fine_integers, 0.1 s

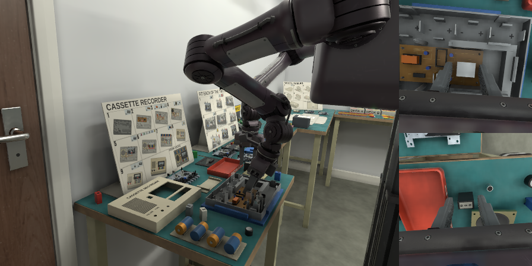R 366 -226 818, 0 0 -100, -100 -3 0, 40. L 289 -19 811, 34 0 -94, -1 -100 -1, 43. Base. Camera 63 758 1183, 46 -86 -24, -88 -48 3
36590,-22564,81770,-22528,21893,54,3979,28910,-1875,81125,-30897,218,-5419,4311,0,0,0

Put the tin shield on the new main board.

36566,-22566,81778,-22525,21893,40,0,28886,-1901,81139,-30877,232,-5437,4113,6,2,0
